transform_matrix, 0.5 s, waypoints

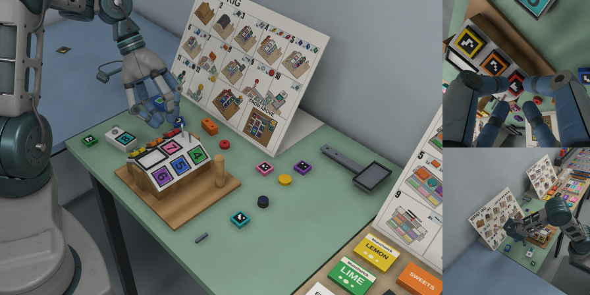R 467 171 97, -1 -56 -83, 100 -1 0, 33, tips 0 -26 158, 26 0 157, 0 26 157, -26 0 157. Base. Camera 16 -527 747, 49 55 -67, 74 -67 -1
matrix: 0.009 1.000 -0.008 0.467 0.828 -0.012 -0.560 0.171 -0.560 -0.001 -0.828 0.097; gripper: 0.033; thumb: 0.000 -0.026 0.158; index: 0.026 0.000 0.157; middle: 0.000 0.026 0.157; ring: -0.026 0.000 0.157
base: 0.000 0.000 0.000

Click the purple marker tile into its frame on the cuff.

matrix: 0.454 0.891 -0.006 0.489 0.858 -0.439 -0.268 0.137 -0.241 0.116 -0.963 0.132; gripper: 0.040; thumb: 0.000 -0.030 0.158; index: 0.029 0.000 0.157; middle: 0.000 0.029 0.157; ring: -0.029 0.000 0.157
